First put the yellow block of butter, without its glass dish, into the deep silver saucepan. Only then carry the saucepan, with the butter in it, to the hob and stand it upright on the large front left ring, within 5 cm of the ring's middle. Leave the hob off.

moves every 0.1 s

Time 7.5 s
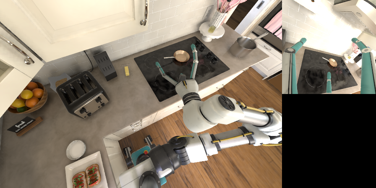C564 R544603341496519598600500505175t500404700i583548700m417548700e633611264

R499499498
R500499499
R502499501499501502500
R506499505498501505500
R510499510497502509500
R516501516495503513500e510529515
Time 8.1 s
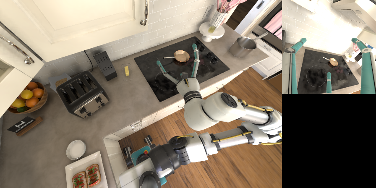C564 R546603343496521598600505503175t500404700i583548700m417548700e634614266

R520503522493504518500e510534517
R523507527491504521500e509540522
R524512533489504524500e507546528
R524519539486505526500e506551533
R522526544484505527500e500554539
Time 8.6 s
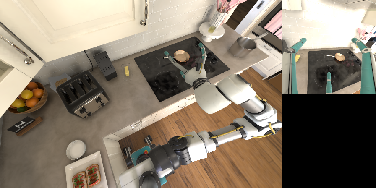C564 R556608355493532594594535495175t500404700i583548700m417548700e637628274

R516534548482505528500e495556543
R508541552480505528500e489558548
R497548554479504527500
R484554555477503526500e474556556
R470558554476503523500
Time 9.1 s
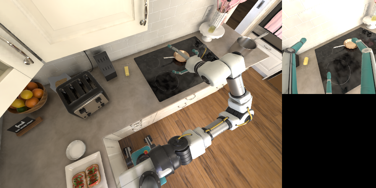C564 R559628376481554582572565475175t500404700i583548700m417548700e633648290

R454559551475501520500
R438561548475500517500e450537559
R430559538476500513500e449528550
R424556529477499510500e447520545
R418552523478498506500e442514544
